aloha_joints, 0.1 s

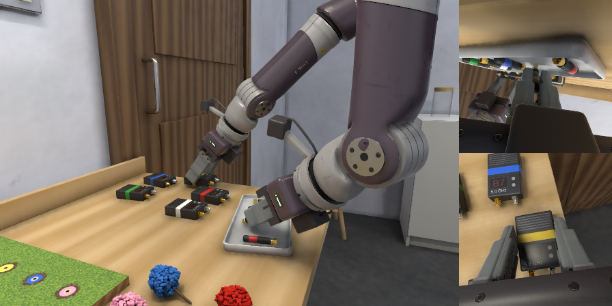R joints -11 85 35 14 129 -12 62, 691 -99 30, 63 -4 -77, -6 -100 0, 45. L joints -7 54 72 53 159 54 0, 490 71 30, 71 -38 -59, 47 88 0, 9. Torso joints 820. Camera 350 485 228, 40 -89 -22, -91 -41 -1
[-0.125, 0.947, 1.262, 0.932, 2.779, 0.945, 0.001, 0.10, -0.200, 1.488, 0.604, 0.243, 2.249, -0.216, 1.086, 0.47, 0.820]

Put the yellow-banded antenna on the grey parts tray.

[-0.121, 0.880, 1.462, 0.722, 2.754, 0.873, 0.037, 0.09, -0.201, 1.489, 0.605, 0.239, 2.246, -0.216, 1.089, 0.45, 0.815]
